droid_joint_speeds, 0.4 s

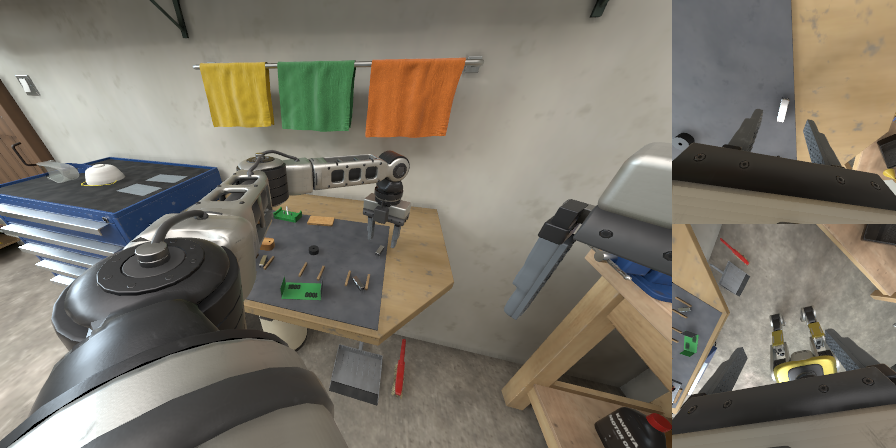R joints 120 10 -78 103 -57 98 -81, 278 29 281, 0 0 -100, 0 -100 0, 110. L joints 82 63 -84 78 87 -89 39, 484 425 54, 0 0 -100, 40 -92 0, 58. Torso joints 414. Base. Head 56 32. Camera 90 74 429, 47 70 -54, 83 -56 0

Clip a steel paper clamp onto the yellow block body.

[0.00, 0.00, 0.00, 0.00, 0.00, 0.00, 0.00, 0.00, -0.12, -0.02, -0.02, -0.06, -0.03, 0.14, 0.01, 0.79, 0.000, 0.000, 0.000, 0.000, 0.00, 0.00]
